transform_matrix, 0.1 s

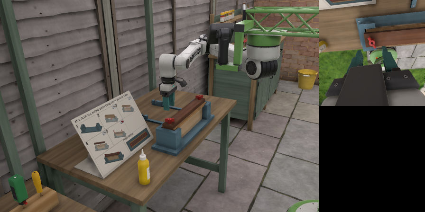R 718 175 237, 0 0 -100, 9 -100 0, 52. Base. Camera 53 1305 800, 49 -77 -39, -85 -52 -4
matrix: 0.996 0.089 0.005 0.718 0.089 -0.996 0.002 0.175 0.005 -0.002 -1.000 0.237; gripper: 0.052
base: 0.000 0.000 0.000

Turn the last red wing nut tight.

matrix: 0.996 0.089 0.002 0.717 0.089 -0.996 0.001 0.176 0.002 0.000 -1.000 0.271; gripper: 0.060
